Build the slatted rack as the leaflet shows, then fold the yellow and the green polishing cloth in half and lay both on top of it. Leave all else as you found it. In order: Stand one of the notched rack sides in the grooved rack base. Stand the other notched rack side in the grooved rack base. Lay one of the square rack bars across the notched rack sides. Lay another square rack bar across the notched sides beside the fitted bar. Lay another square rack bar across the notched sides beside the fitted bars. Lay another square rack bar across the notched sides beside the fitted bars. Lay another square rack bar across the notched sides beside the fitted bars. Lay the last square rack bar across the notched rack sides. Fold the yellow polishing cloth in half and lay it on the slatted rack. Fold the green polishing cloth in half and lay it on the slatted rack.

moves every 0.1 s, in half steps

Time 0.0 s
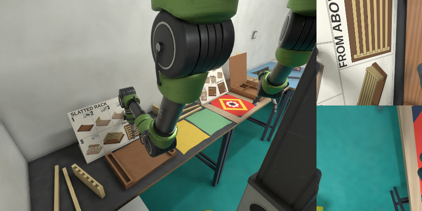C529 R684647501500600500453500588126t500425646i512574647m488574647e638583440 L451646449477588542542548423126t500575645i512426647m488426647e497598363

R499498498 L499498498t500499500i500501500m500501500
R502498510507506497500 L507496510506506504500t500491500i500509500m500509500
R508498527518514492500 L516492530515516509500t500488500i500512500m500512500
R517494556537528485500 L549492539518534511500t500489500i500511500m500511500
R526490585557542481500 L590494538513554509500t500489500i500511500m500511500
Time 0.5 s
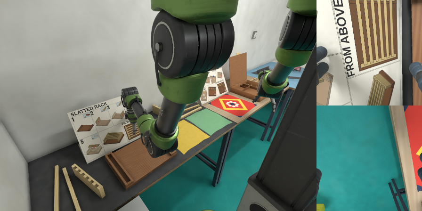C529 R686647507505599510460492591126t500425646i512574647m488574647e638583440 L455646454478584550532554422108t500563646i512438647m488438647e498599363

R520480592565562484500 L627500528506568508500t500489500i500511500m500511500
R506472581564580495500 L650502520501576506500t500489500i500511500m500511500
R490462560559592508500 L657506512496578506500t500489500i500511500m500511500
R478456543556598521500 L659508507494578505500t500489500i500511500m500511500
R469450527553600529500 L660508504492576506500t500489500i500511500m500511500
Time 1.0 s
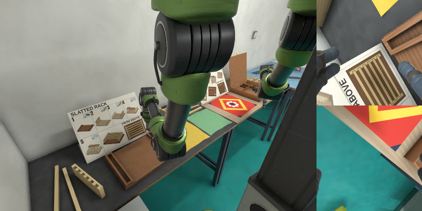C529 R687642521520590540505458591126t500425646i512574647m488574647e637584438 L481646458499584555493555417079t500549646i512453647m488453647e506601359

R463448515550600537500 L662508503492576506500t500489500i500512500m500512500
R455444498543600542500 L662508503492576506500t500489500i500512500m500512500
R449444484538600549500 L662508503493576508500t500488500i500512500m500512500
R439442468533600553500 L661508501491576509500t500499500i500501500m500501500
R432440456528600557500 L661508497489576509500t500492498i500506499m500506499
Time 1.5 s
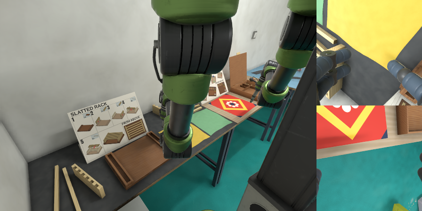C529 R677631521528583549574449544126t500425646i512574647m488574647e634591429 L516648459521588543445547431050t500534646i512467647m488467647e513600360

R422440443520598559500 L659510498487578510500t500495500i500505500m500505500
R411444430511598563500 L654510505485582511500t500492498i500506499m500506499
R404448419503598565500 L607510533483574510500t500485496i500512497m500512497
R399452412496600563500 L536508565478560510500t500497499i500503499m500503499
R396452411492600561500 L476504583479538507500t500493499i500506499m500506499
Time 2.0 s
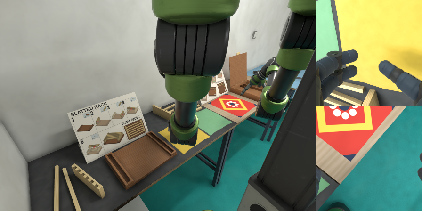C529 R661621507522591536597484481126t500425646i512574647m488574647e627598415 L538651464530593519416536460028t500522643i512477645m488477645e520596372

R394454412489602558500 L446500579485520505500t500507503i500496502m500496502
R394456412485604553500 L451498557
R395460409483606549500 L469496529
R400464411480606542500 L487496510
R409468416479602536500 L496496502t500501500
